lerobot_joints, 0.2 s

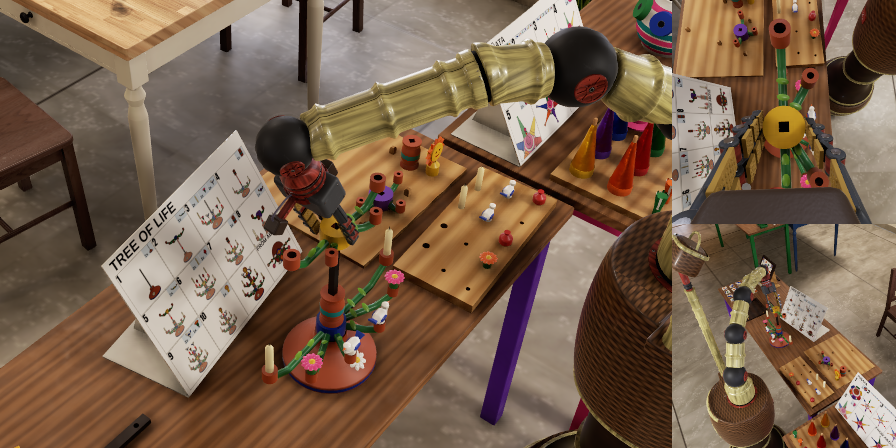R joints -57 37 18 52 -18 93 140, 463 507 339, 6 -45 -89, -99 -15 0, 52. Torso joints 272. Base. Camera -284 1311 1387, 49 -53 -69, -71 -71 4
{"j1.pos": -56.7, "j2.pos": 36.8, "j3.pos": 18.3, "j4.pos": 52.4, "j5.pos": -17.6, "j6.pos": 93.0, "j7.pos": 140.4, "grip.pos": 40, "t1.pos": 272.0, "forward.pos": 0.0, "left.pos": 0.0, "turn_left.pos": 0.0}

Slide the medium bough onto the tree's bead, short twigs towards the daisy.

{"j1.pos": -56.7, "j2.pos": 37.5, "j3.pos": 19.6, "j4.pos": 53.2, "j5.pos": -17.9, "j6.pos": 90.6, "j7.pos": 141.2, "grip.pos": 33, "t1.pos": 272.0, "forward.pos": 0.1, "left.pos": 0.0, "turn_left.pos": 0.0}
